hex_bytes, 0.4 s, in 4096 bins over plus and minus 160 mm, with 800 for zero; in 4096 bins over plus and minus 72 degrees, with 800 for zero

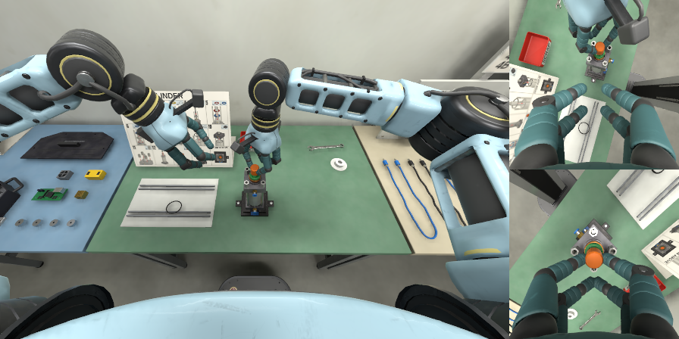R 14 385 293, -6 100 -6, -70 0 71, 16, tips 19 -16 130, 19 16 131, -19 5 126, -19 -5 126. L -118 305 262, 41 91 11, 26 0 -97, 19, tips 19 17 131, 19 -18 131, -19 -17 131, -19 17 131. Base. Head 0 54. Camera 615, 0 81 58, 100 0 0

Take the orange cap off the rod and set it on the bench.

83C7FA559800800800FE080080B7EF8007F47D28007ED7E38008137E4801801800800800800D3A800800800800800800800800800800800800800800800800800
